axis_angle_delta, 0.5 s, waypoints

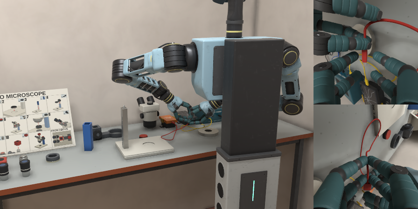R 389 55 97, 33 70 -64, 8 65 75, 0, tips 19 -2 132, 19 8 132, -19 12 130, -19 -5 131. L 452 54 101, -3 -71 -71, 10 70 -70, 22, tips 19 19 131, 19 -19 131, -19 -15 130, -19 17 130. Base. Camera -1159 584 607, 94 -21 -25, -22 -97 -1

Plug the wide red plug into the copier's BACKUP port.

right position: 0.0 0.0 0.0; thumb: 0.0 0.7 -0.3; index: 0.0 -1.1 -0.5; middle: 0.0 -0.5 -0.2; ring: 0.0 0.7 -0.3
left position: 0.5 2.7 2.2; rotation: 0.89 -0.37 0.26 2.1; gripper: 2.2; thumb: 0.0 0.0 -0.1; index: 0.0 0.0 0.0; middle: 0.0 -0.4 0.0; ring: 0.0 0.2 0.0
base: 0.0 0.0 0.0
